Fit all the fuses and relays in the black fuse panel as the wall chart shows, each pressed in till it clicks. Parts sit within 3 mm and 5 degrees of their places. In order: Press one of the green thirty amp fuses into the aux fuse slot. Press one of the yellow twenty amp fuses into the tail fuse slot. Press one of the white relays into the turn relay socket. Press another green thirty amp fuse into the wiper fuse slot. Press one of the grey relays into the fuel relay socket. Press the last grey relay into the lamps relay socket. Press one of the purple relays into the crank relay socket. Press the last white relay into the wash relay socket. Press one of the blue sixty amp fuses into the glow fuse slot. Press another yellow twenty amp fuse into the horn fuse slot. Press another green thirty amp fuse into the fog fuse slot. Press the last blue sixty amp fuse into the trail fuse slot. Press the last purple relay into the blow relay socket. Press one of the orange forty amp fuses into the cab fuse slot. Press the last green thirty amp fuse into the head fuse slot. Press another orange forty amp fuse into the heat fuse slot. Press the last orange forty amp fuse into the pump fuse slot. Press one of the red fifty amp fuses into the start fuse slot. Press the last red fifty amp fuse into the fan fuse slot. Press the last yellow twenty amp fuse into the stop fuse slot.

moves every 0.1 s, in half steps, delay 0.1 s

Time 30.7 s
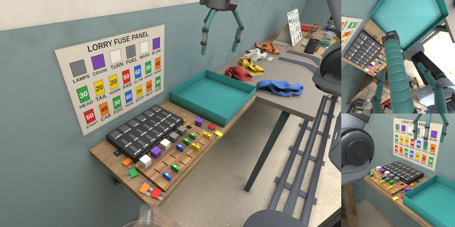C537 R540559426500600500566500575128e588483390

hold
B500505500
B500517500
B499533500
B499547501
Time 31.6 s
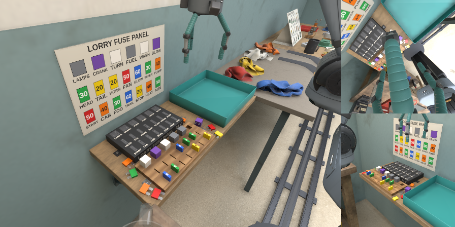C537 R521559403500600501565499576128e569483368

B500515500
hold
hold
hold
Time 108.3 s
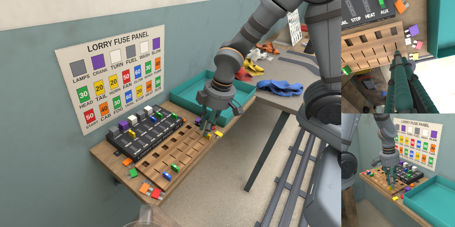C537 R536624385492599507518495598021e572502365

R500520500500502500485
R500512500
R502506500
hold
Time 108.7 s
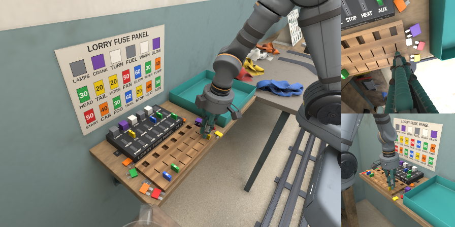C537 R536626385492599507519495598012e570503366

R500502500
hold
hold
R498484500
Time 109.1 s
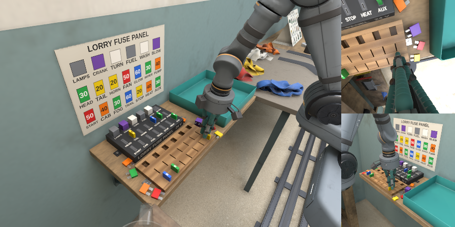C537 R536626385492599507519495598010e570503366

R494464501
R476444499
R452436501
R422456503
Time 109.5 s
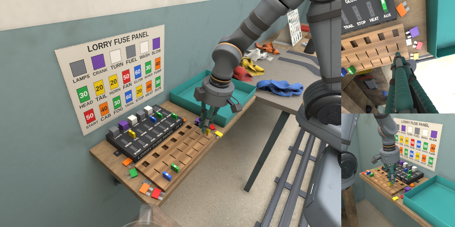C537 R533617385492599507519495598010e573500363

R396482505500498500500
R385496504
R385500504
R385500504
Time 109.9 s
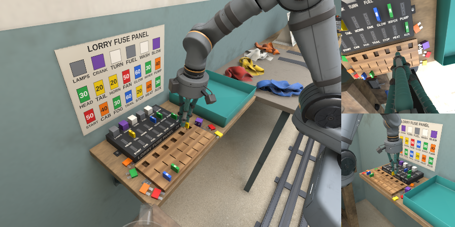C537 R508613386493600506519496598010e558507362

R385500504
R385500504
R388500506502498502500
R396500505
